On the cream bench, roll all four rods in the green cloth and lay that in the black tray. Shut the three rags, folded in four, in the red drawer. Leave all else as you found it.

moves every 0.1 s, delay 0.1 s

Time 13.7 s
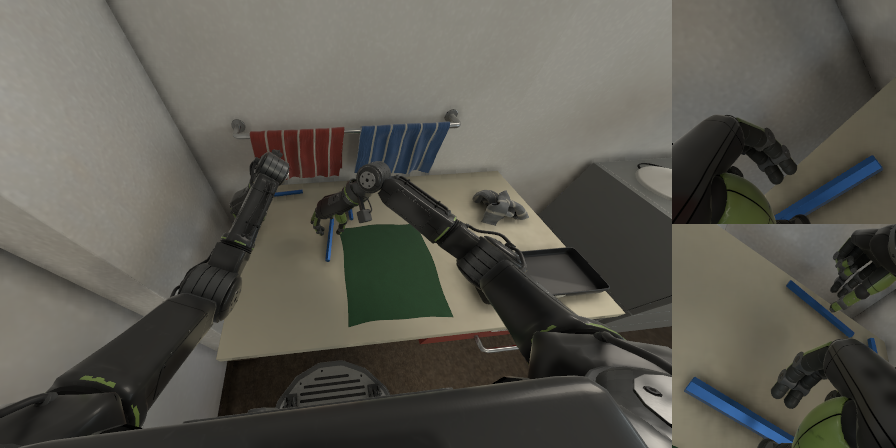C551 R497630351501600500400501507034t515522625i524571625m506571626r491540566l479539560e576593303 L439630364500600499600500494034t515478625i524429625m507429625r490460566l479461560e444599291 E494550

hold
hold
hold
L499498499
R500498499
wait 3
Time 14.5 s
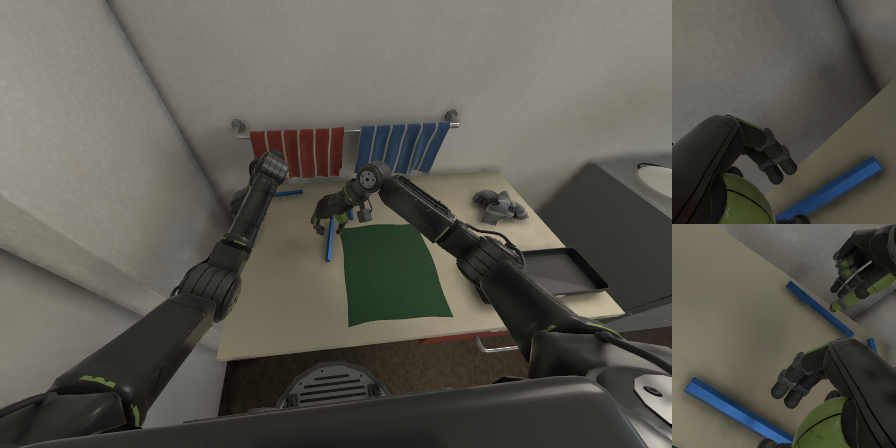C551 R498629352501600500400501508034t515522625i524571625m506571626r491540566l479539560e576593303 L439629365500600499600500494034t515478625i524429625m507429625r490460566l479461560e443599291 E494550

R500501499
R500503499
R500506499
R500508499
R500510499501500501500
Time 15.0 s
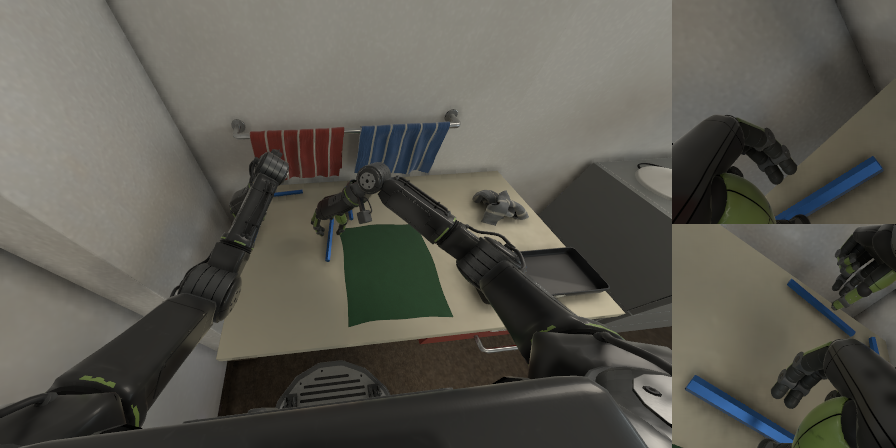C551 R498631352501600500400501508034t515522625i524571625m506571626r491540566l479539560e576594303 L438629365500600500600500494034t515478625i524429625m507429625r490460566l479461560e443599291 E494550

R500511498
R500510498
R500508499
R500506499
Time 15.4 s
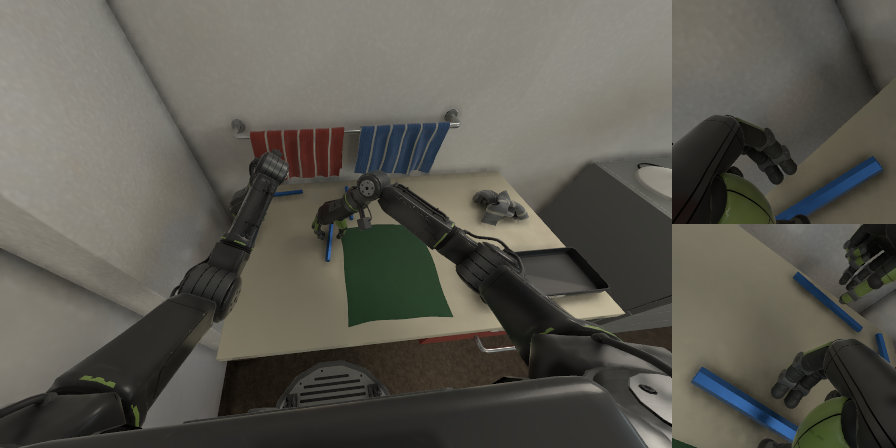C551 R498636351500600501400500508034t515522625i524571625m506571626r491540566l479539560e576596301 L438629365500600499600500494034t515478625i524429625m507429625r490460566l479461560e443599291 E494550

R500504499
R500502499
hold
Rt500500499
hold
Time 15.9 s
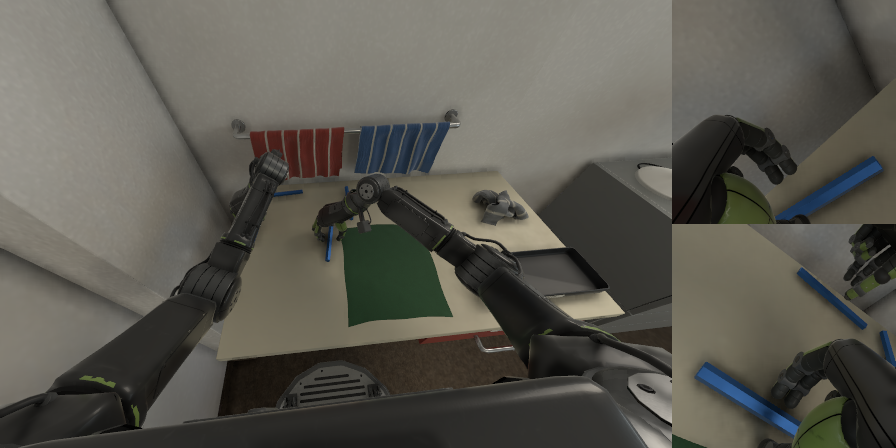C551 R498638352500600501400500508034t515522624i524571625m506571626r491540566l479539560e575597301 L438629365500600499600500494034t515478625i524429625m507429625r490460566l479461560e443599291 E494550

Rt500506499i500496500m500494499
Rt500505500
Rt500504500
Rt500504500i500496500m500495500
Rt500504500m500496500
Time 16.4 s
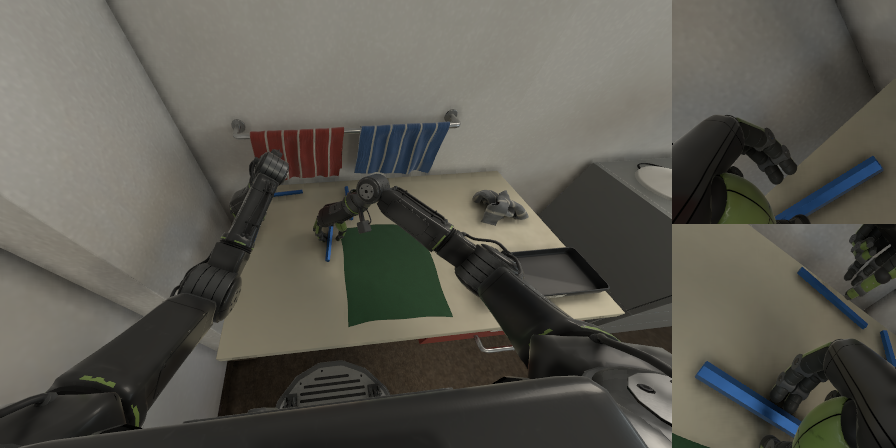C551 R498638352500600501400500508026t515525624i524568625m506566625r491540566l479539560e575597301 L438629365500600500600500494034t515478625i524429625m507429625r490460566l479461560e443599291 E494550

Rt500504500i500496500m500496500
Rt500505500i500496500m500495500
Rt500505500i500496500m500495500
R499500499t500506500i500496500m500495500
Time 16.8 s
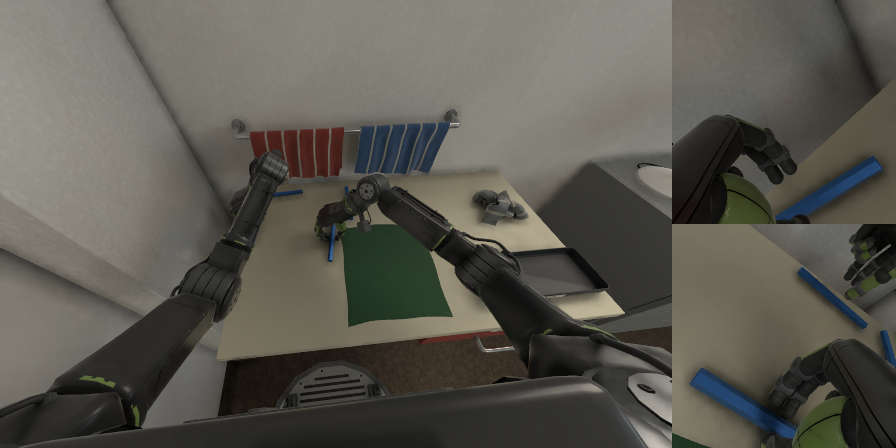C551 R498638352500600501400500508019t515528625i524563625m506560625r491540566l479539560e575597301 L438629365500600500600500494034t515478625i524429625m507429625r490460566l479461560e443599291 E494550

Rt500506500i500496500m500495500
Rt500502499i500496500m499500500
Ri500496500m500501499
Rt500501499i500496500m500501499
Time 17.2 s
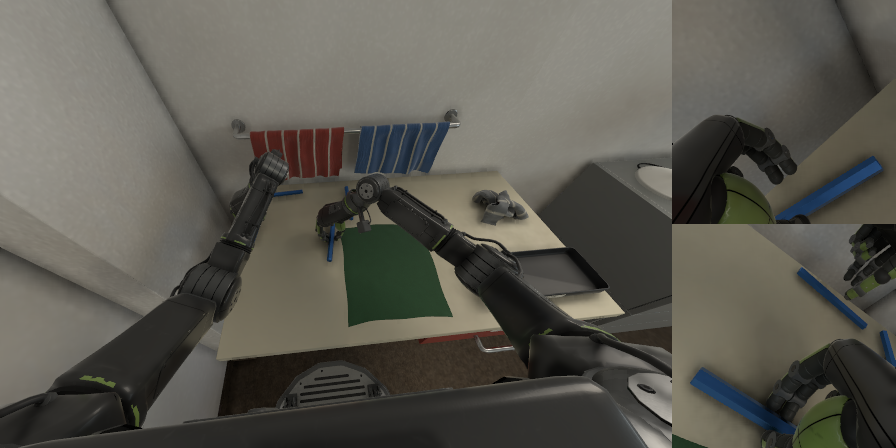C551 R498638352500600501400500508014t515529625i524558625m506558626r491540566l479539560e575597301 L438629365500600500600500494034t515478625i524429625m507429625r490460566l479461560e443599291 E494550

Rt500504499i499500500m500498499
Rt501509498i499499499m500496499r500500499l500500499
Rt501514497i499497498m500494498r500500497l501500497
Rt501514497i499495498
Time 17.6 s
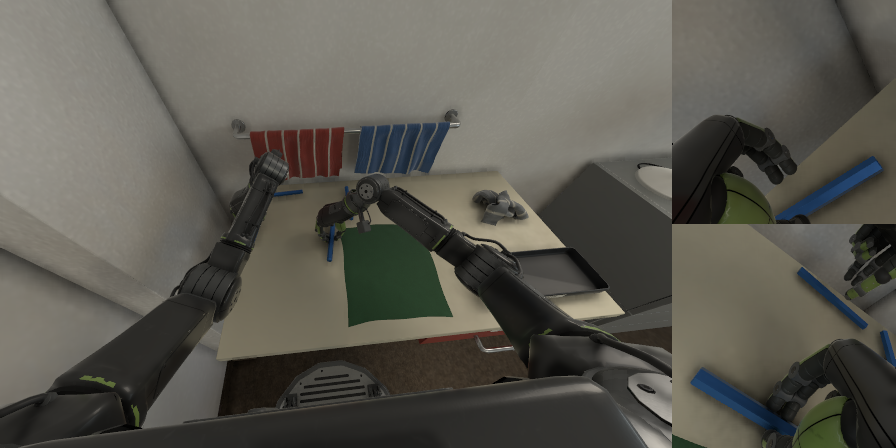C551 R498638352500600501400500508013t515530624i523558625m506558625r491540566l479539560e575597301 L439629365500600500600500494034t515478625i524429625m507429625r490460566l479461560e443599291 E494550

Rm499494498r500500497
Rt501512497r499500497l501500497
hold
Rr500500497
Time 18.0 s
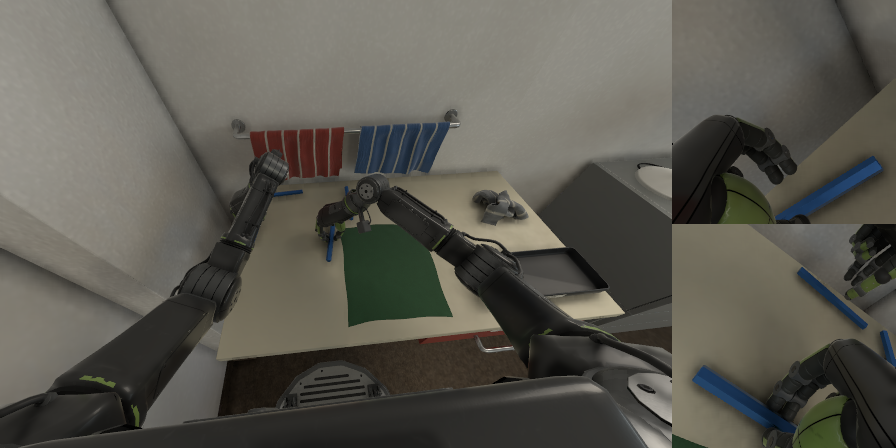C551 R498638352500600501400500508011t515531625i523558625m506558625r490540562l479539556e575597301 L438629365500600500600500494034t515478625i524429625m507429625r490460566l479461560e443599291 E494550

Rm500494497r500501497l500500498
hold
Rr500501497l500500498
hold
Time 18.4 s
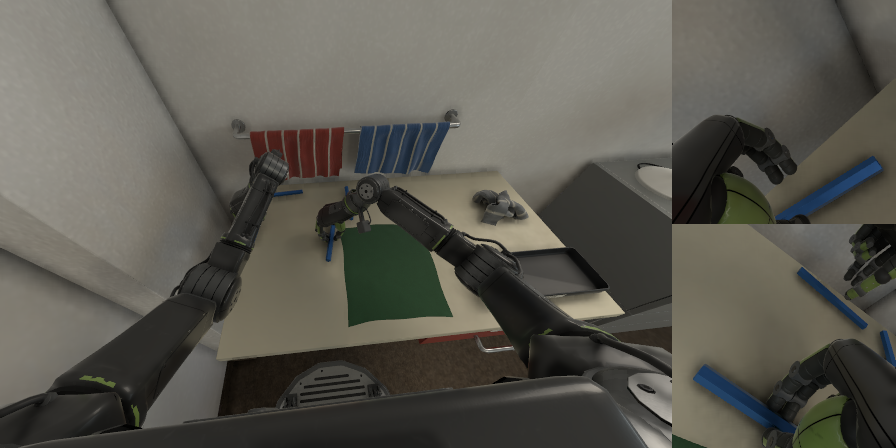C551 R498638352500600501400500508011t515531625i523558625m506558625r490541559l479539554e575597301 L438629365500600499600500494034t515478625i524429625m507429625r490460566l479461560e443599291 E494550

R500499499
R500493499r499501499l500501499
R500486499500501500500
R502479498500503500500
R505476496500505500500r500501499l500501499
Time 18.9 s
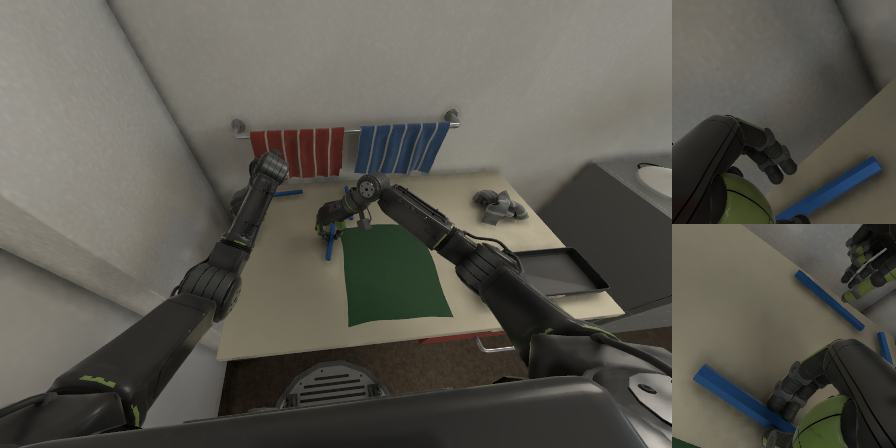C551 R498636351500600500400500508011t515531625i523558625m506558625r490542557l479540552e576596301 L439629365500600499600500494034t515478625i524429625m507429625r490460566l479461560e443599291 E494550

R510480494500510500500
R514487491500514500500
R516493490500516501500
R515495490500516501500
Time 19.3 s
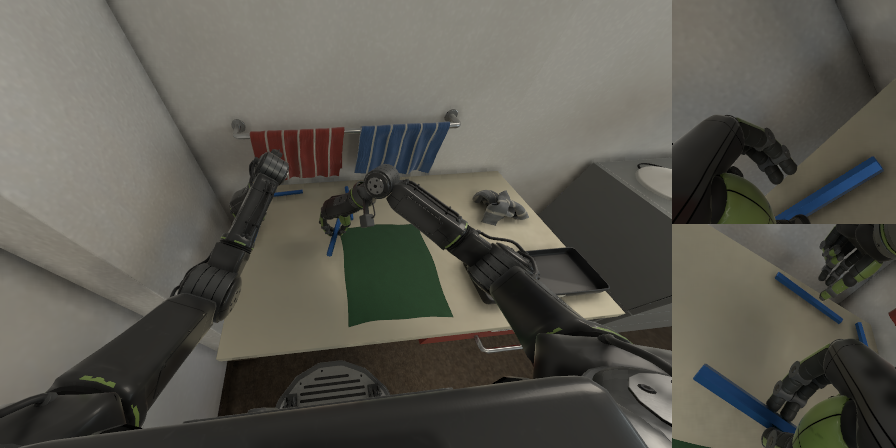C551 R502628349500600501403500522011t515531625i523558625m506558625r490543556l478541551e582595299 L439629364500600499600500494034t515478625i524429625m507429625r490460566l479461560e443599291 E494550

R515495490500516500500
R515496490499516500500
R515497490499516500500
R515497490500516500500t500511496l500501500
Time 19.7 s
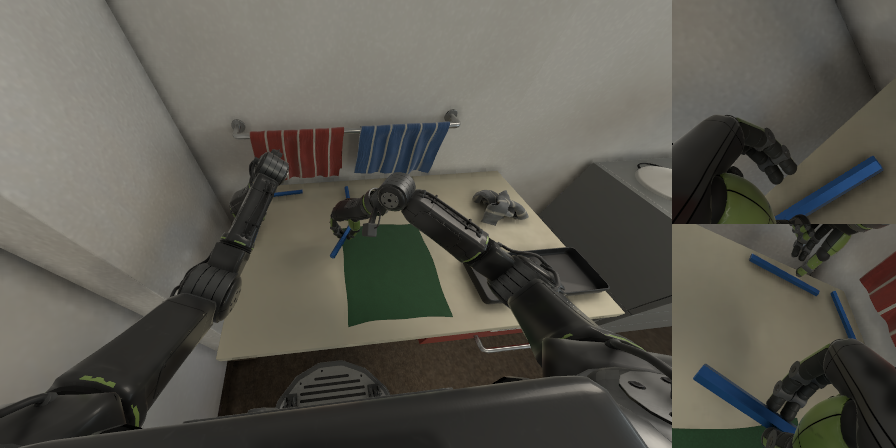C551 R509626345499600500411499545011t515531625i523558625m506558625r490543556l478541551e590597293 L438629365500600499600500494034t515478625i524429625m507429625r490460566l479461560e443599291 E494550

R515497490500515500500
R516498489500515500500
R516499489500516500500
R516500489500516499500
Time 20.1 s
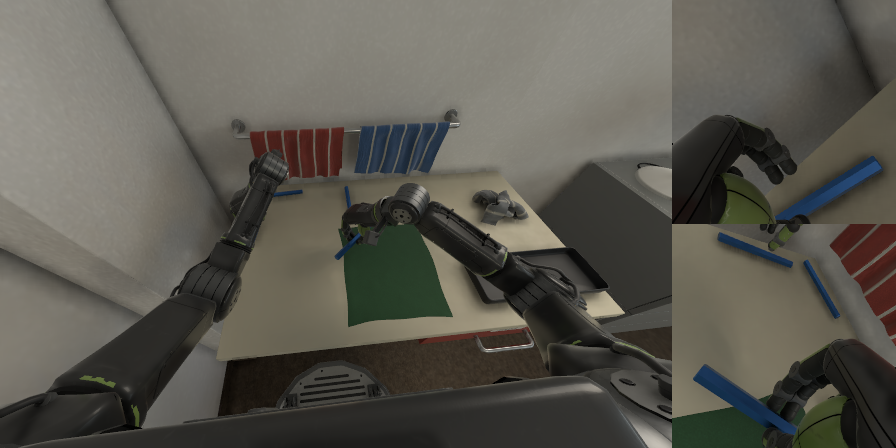C551 R515626341499600501424499565011t515531624i523558625m506558625r490543556l478542551e596598287 L438629365500600499600500494034t515478625i524429625m507429625r490460566l479461560e443599291 E494550

R516500488500516499500
R516501488499516500500
R516502488499516500500
R516502488500516500500
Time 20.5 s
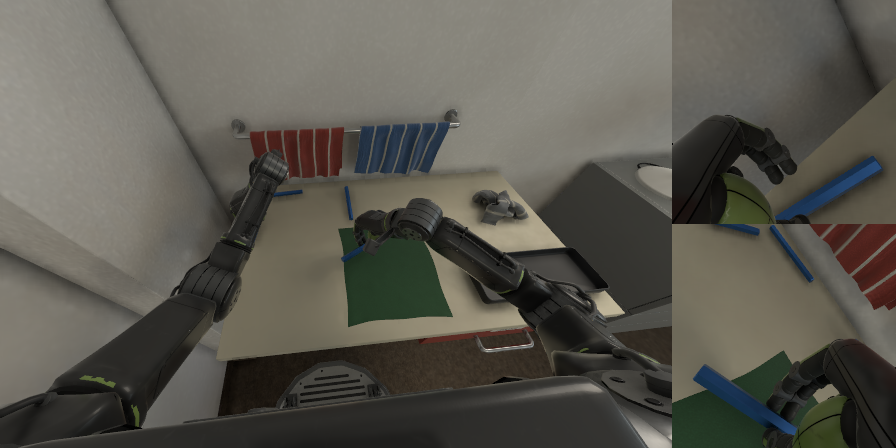C551 R523626336499600500443499582011t515531624i523558625m506557625r490543556l478542551e601600281 L438629365500600499600500494034t515478625i524429625m507429625r490460566l479461560e443599291 E494550

R516503487500516500500
R517505487500516500500
R517506487500516499500
R516506486500515499500t499511497m500493497
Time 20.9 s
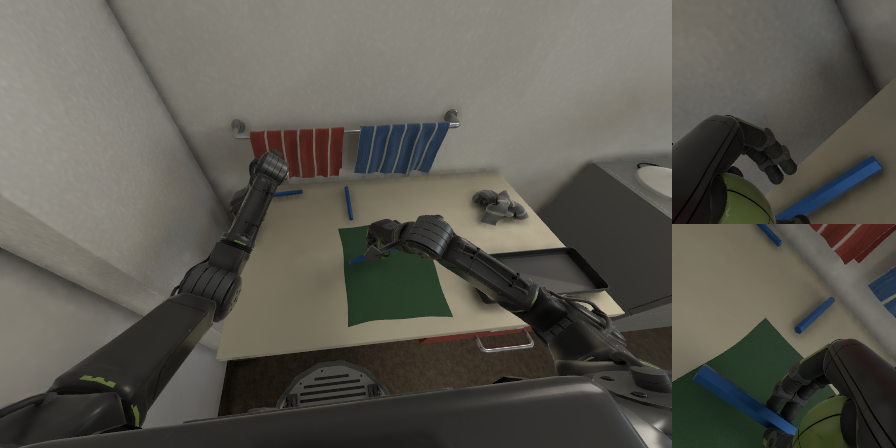C551 R530628331499600501464499593011t515531624i523558625m506557625r490543556l478542551e605602274 L438629365500600499600500494034t515478625i524429625m507429625r490460566l479461560e443599291 E494550

R515506487500514500500
R513505489499512500500
R510504492499509500500e504499493
R506503494500506499500
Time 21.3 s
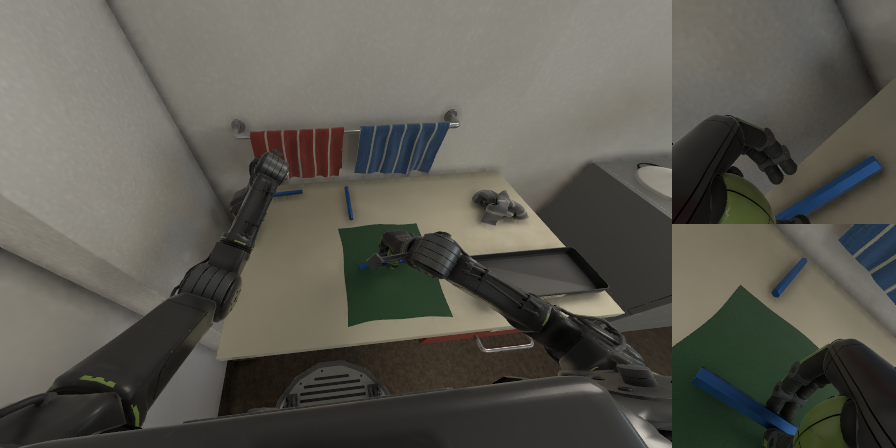C551 R537631326499600500485500599011t514531624i523557625m507557625r490543556l478542551e607603267 L438629365500600499600500494034t515478625i524429625m507429625r490460566l479461560e443598291 E494550

R502501496500503499500
R500499498
R500499499500500500500
hold
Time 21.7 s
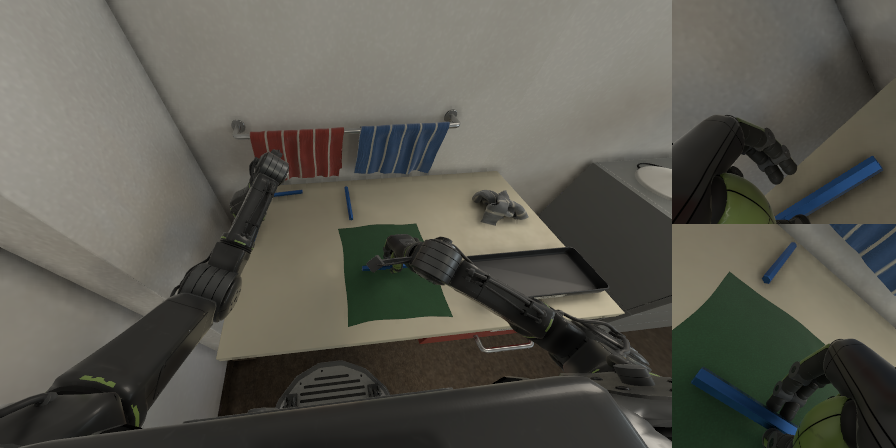C551 R539632325500600500491500600011t514531624i523557625m507557625r490543556l478542551e608603266 L438630365500600499600500494034t515478625i524429625m507429625r490460566l479461560e443598291 E494550

hold
R499503499
R499508499
R499511499
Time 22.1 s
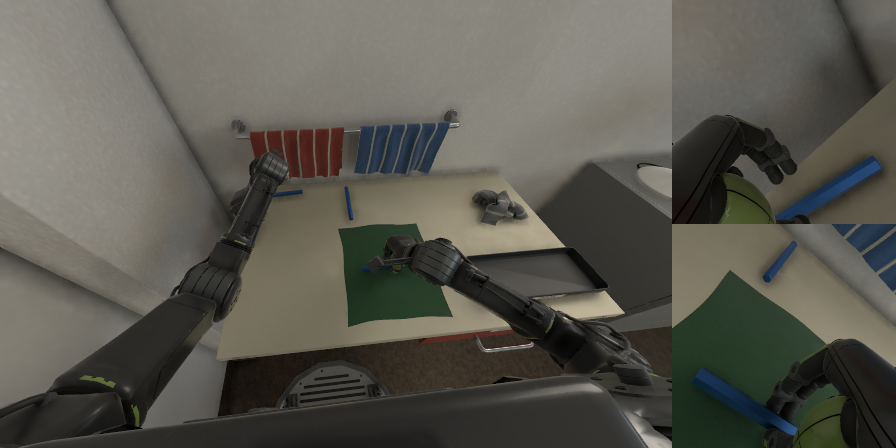C551 R539634325500600500491500600011t514531624i523557625m507557625r490543556l478542551e608603265 L438630365500600499600500494034t515478625i524429625m507429625r490460566l479461560e443599291 E494550

R499510500
R499505500
R499501499
hold
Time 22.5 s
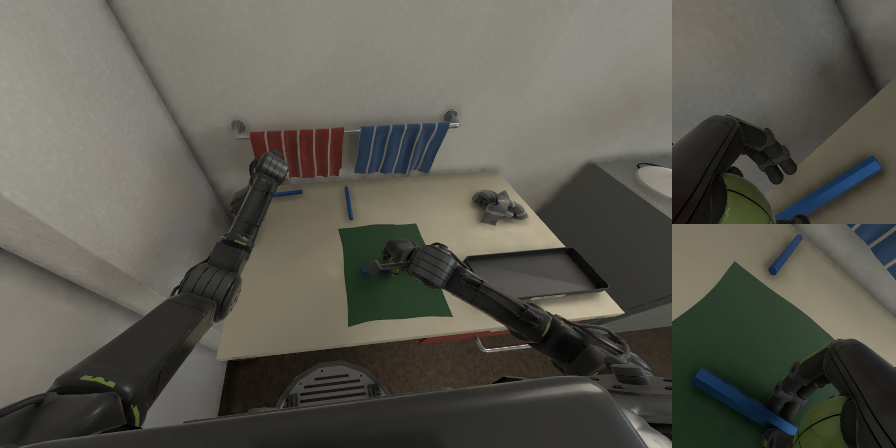C551 R539638325500600500491500600011t514531624i523557625m507557625r490543556l478542551e608604264 L438630365500600499600500494034t515478625i524429625m507429625r490460566l479461560e443599291 E494550

Rt501511498i500496499
hold
hold
R499498499
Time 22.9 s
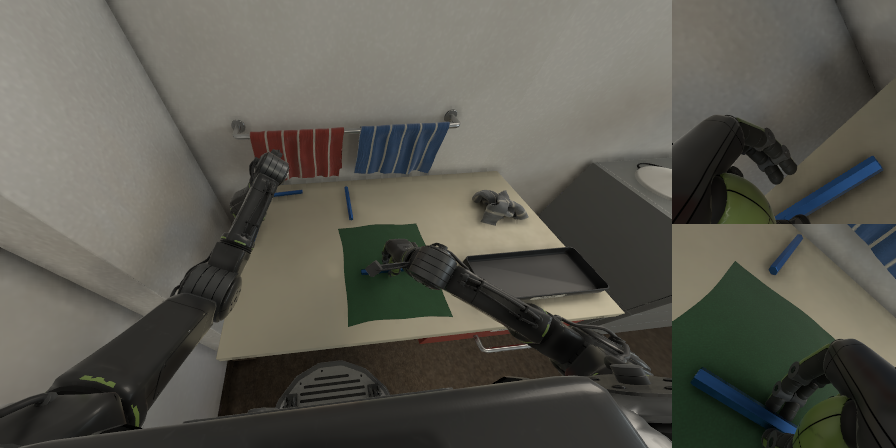C551 R539638325500600500491500600011t515531625i524557625m507557625r490543556l478542551e608604264 L438630365500600499600500494034t515478625i524429625m507429625r490460566l479461560e443599291 E494550

R498498499
hold
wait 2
Rt500506498i500498499m499496498
Rt500500499i500499500m500499500
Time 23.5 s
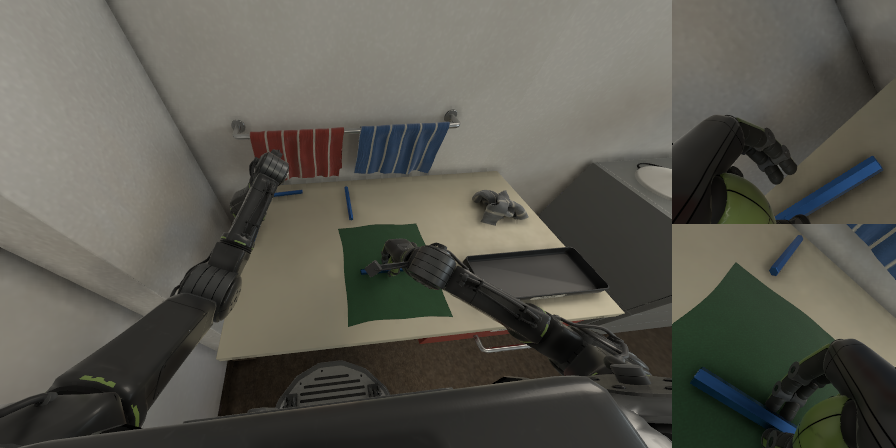C551 R539637325500600500491500600012t515531625i524557625m507557625r490543556l478542551e607605264 L438630365500600499600500494034t515478625i524429625m507429625r490460566l479461560e443599291 E494550

Rt500498500i500502500m500502500
Rt500496500i500505500m501505500
Rt500492500i500510500m500511500r500499502l500499501
Rt500495500i500509500r500497503l501498505
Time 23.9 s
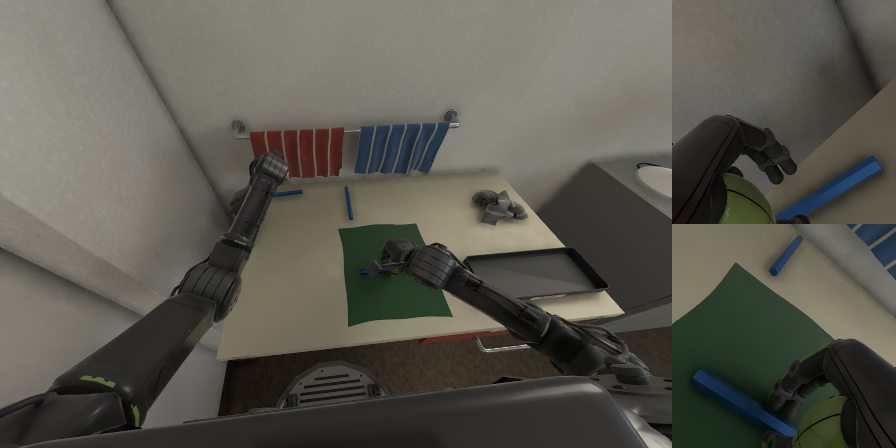C551 R539637325500600500491500600018t515528625i524560625m507560625r490543556l478542551e607605264 L438630365500600499600500494034t515478625i524429625m507429625r490460566l479461560e443599291 E494550

Rt500498500r500498506l500499503
Rr500499504l501499506
Rt501502500r500500503l501499504
Rr500500502
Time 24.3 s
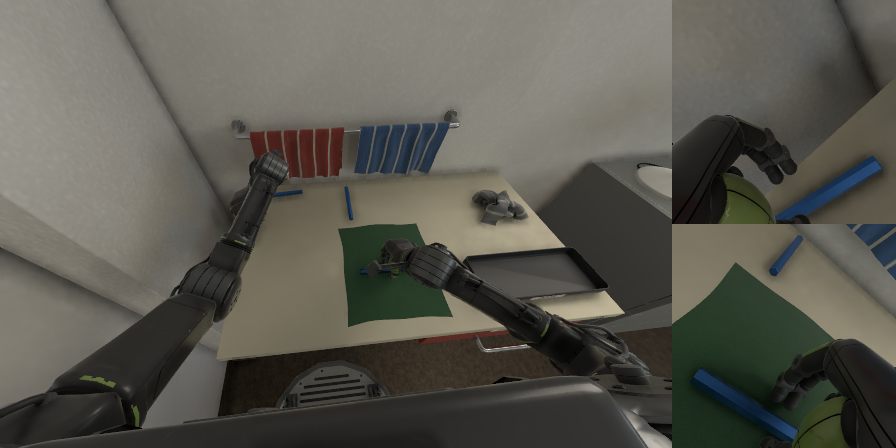C551 R539637325500600500491500600029t515524625i524568625m507569625r490540561l478540556e607605264 L438630365500600499600500494034t515478625i524429625m507429625r490460566l479461560e443599291 E494550

Rr500500502
Rr500500502l500500501
Rr500500502l500500501
R500495499t500498500i500502500m500502500r500500502
